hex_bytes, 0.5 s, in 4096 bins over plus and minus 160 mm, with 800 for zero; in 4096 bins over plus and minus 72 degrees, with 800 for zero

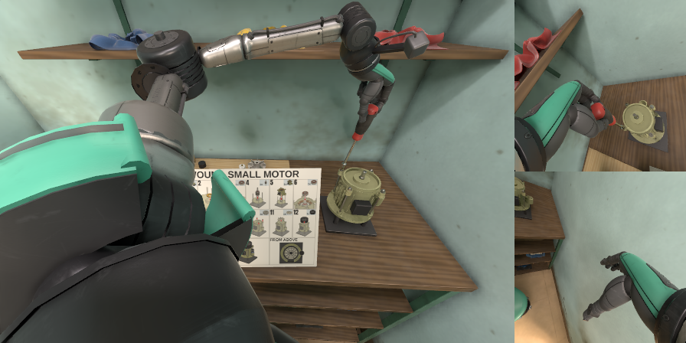R 420 100 -261, 0 100 0, 76 0 66, 96, tips 15 -12 123, 21 106 124, 4 106 125, -13 107 122, -28 104 102. L 289 191 461, 10 99 3, -86 10 -51, 14, tips 12 -26 124, 15 -66 125, 7 -45 63, -10 -43 56, -22 -42 51. Base. Head 57 39. Camera 581, 0 63 77, 100 1 0

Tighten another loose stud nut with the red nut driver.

8008008008008008000008008008008008008008008008008008008008008008007FE8027FF7B47F5941FFF800800800800800800800800800800800800800800800800800800800800
